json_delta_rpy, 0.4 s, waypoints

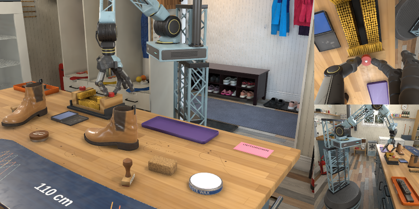R 495 523 120, 0 0 -100, -92 -40 0, 25, tips 0 -26 175, 30 103 173, 0 22 177, -30 103 173. Base. Camera 648 2029 530, -23 -92 -31, -97 25 -1

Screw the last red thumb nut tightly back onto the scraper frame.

{"arm": {"position": {"x": -1.0, "y": -0.4, "z": -1.2}, "rotation": {"roll": -0.5, "pitch": -0.1, "yaw": -45.8}, "grip": 0.07, "thumb": {"thumb_x": 0.0, "thumb_y": 13.9, "thumb_z": -4.6}, "index": {"index_x": 0.0, "index_y": -3.4, "index_z": 2.0}, "middle": {"middle_x": 0.0, "middle_y": -20.8, "middle_z": -7.9}, "ring": {"ring_x": 0.0, "ring_y": -8.6, "ring_z": 3.2}}}
